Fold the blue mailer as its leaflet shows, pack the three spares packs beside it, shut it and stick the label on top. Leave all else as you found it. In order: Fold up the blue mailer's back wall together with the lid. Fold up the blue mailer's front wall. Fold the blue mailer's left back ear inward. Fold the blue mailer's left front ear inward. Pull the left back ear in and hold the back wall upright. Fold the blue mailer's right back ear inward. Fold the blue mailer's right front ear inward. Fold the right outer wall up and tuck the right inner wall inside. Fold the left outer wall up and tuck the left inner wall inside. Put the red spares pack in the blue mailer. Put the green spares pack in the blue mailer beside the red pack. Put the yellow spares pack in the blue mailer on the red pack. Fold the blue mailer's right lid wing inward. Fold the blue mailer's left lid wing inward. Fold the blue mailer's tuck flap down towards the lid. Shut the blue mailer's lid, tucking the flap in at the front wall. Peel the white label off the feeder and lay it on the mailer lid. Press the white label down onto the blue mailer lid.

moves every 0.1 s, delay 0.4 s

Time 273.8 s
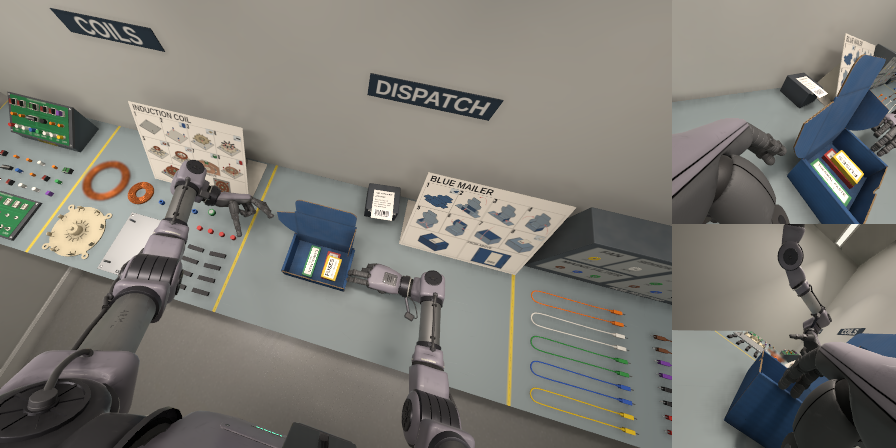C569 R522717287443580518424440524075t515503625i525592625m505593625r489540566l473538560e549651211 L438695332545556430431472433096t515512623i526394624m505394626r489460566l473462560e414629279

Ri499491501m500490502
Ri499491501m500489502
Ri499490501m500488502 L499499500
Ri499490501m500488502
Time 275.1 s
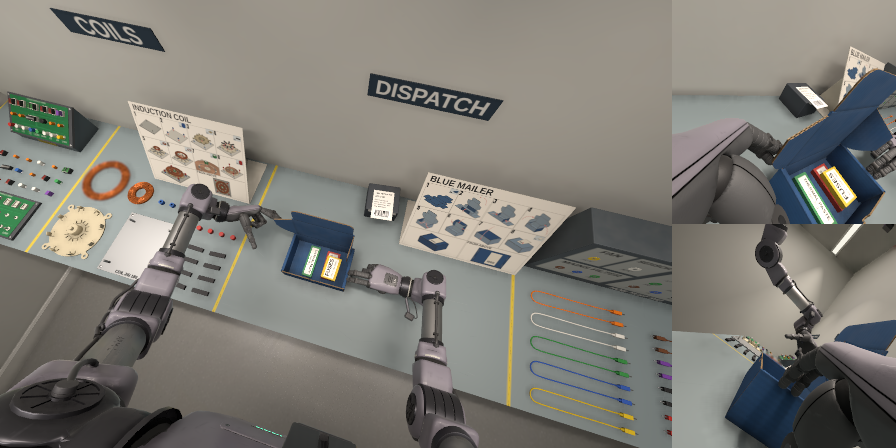C569 R522717287441578519425438523075t515503625i525592625m505594626r489540566l473538560e550651212 L447694318562551441444476421096t515512623i526393624m505393625r489460567l473462560e398638249

L522502480500484490500i500499500m500505501
Rm500484500 L523503483500484491500i500499500m500507501
L526503487501484491500m500508502
Ri499490500m500483499 L528503491501483491500m500509502
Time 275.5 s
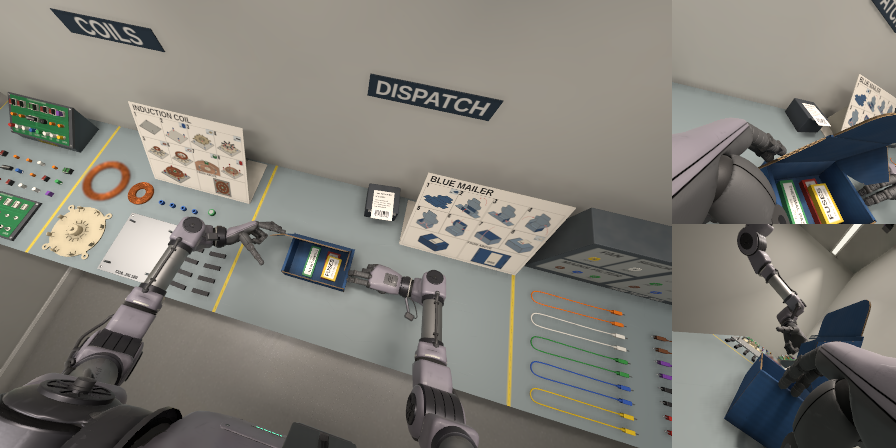C569 R522717287440578519425437523074t515503625i525591625m505593625r489540566l473538560e550651211 L454694308582540460464483408096t515512623i526395625m505389624r489460567l473462560e392638232

L528504496502484492500m500509502
L528506501502484492500
Rm500483499 L534507504502485491500
L541511508502485489500r500500499
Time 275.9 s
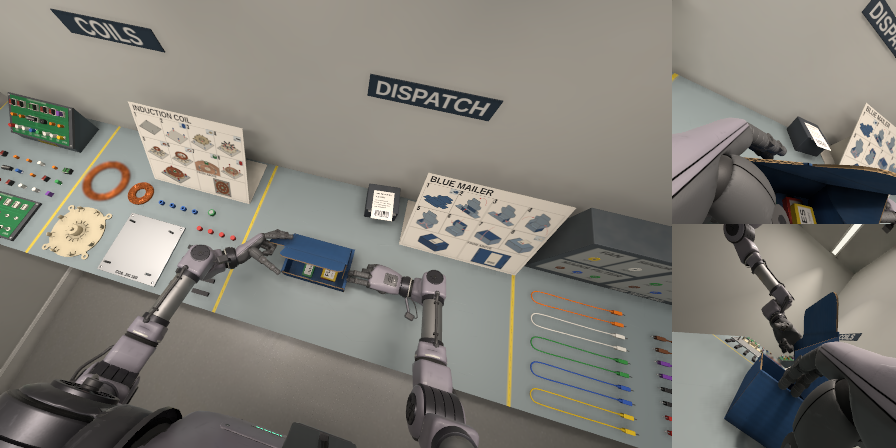C569 R522717287440578519425437523074t515503625i525591625m505593626r489540566l473538560e550651212 L465694304594529483486488402096t515512623i526394624m505392625r489460567l473462560e397640218

Ri499493501m500486500 L542515512502486489500m500499500
R502512497m500488501 L538515512501490489500m500498500
Ri499494501 L527508506500495490500m500497500
Ri500496501m500492503 Lm500497499r500499502
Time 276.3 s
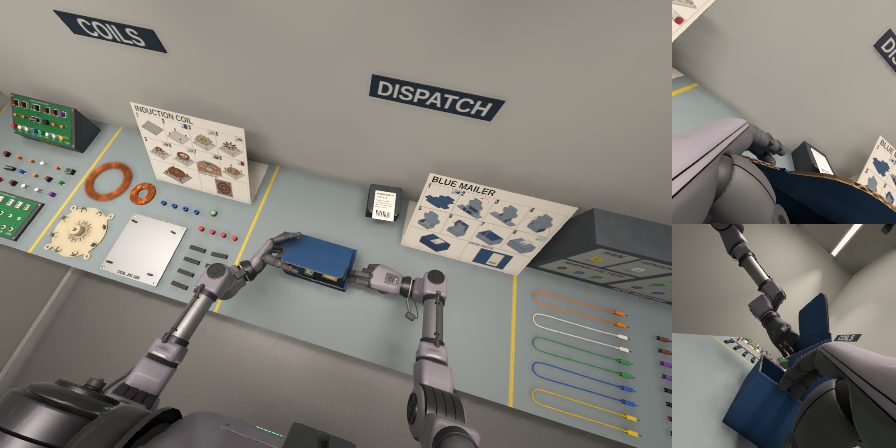C569 R522717287440578519426437523071t515503625i524588625m505588624r489540566l473538560e550650211 L473694307597523506507494400096t515512623i526394624m505399626r489460566l473462560e409645211

Rm500493504 Lm500496499r500499502
Ri500497500m500494504
Ri500498500m500495504 L516503499497500492500t501499500m500497499r500499503
Rm500496505 L509502500498500494500
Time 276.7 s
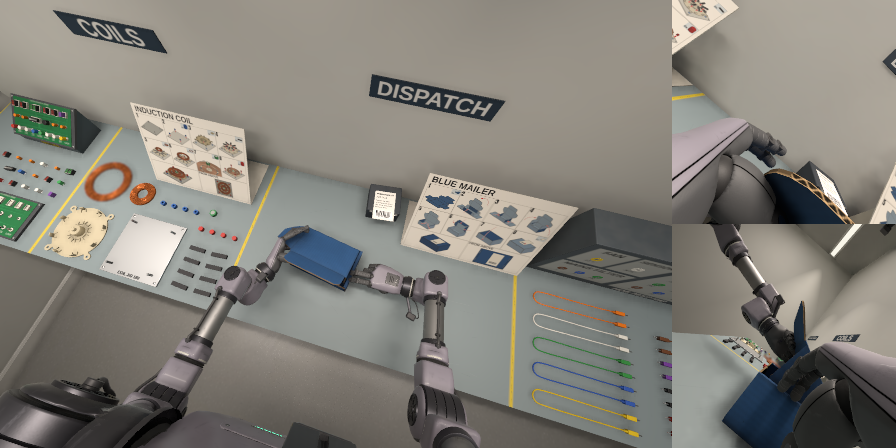C569 R522716287440577520426437523068t515503625i524587626m505585623r489540566l473538560e551651211 L479698312596520519520499402096t514513623i526394624m505397626r489461563l473462560e415648213

Ri500499500m500496505 L502501504499500496500r500498503
Ri500500499m500495504 L494500508500499497500t501500500m500499500r500497503
Ri500503500 L487500513499499497500m500499500r500497504
Ri500504500 L481500519t501500500
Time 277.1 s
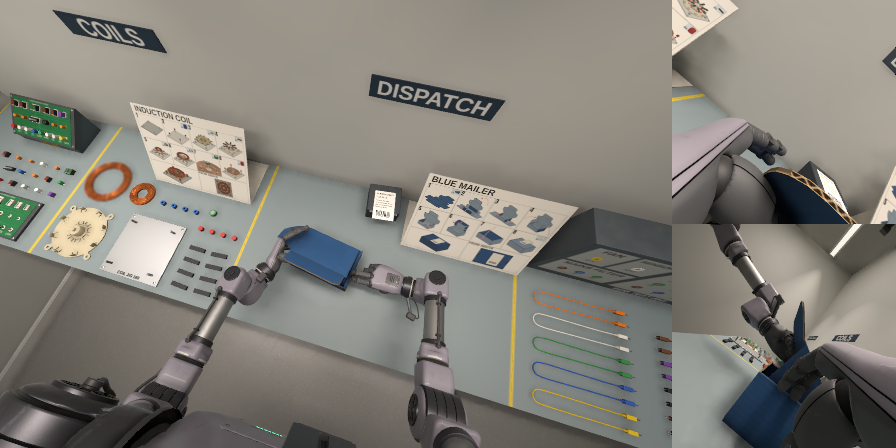C569 R523717287440577520426437523070t515503625i524587626m505587624r489540566l473538560e551651211 L478697312596521518519500402096t515512623i526394624m505394625r489462564l473462560e415647213

Rm500486500 L478499522499501497500
Rm500481499 L478497522501503498500r500497505
Rm500501498 L483496520503507501500r500498503
Rm500506498 L485496520505511504500t499500500m500501500
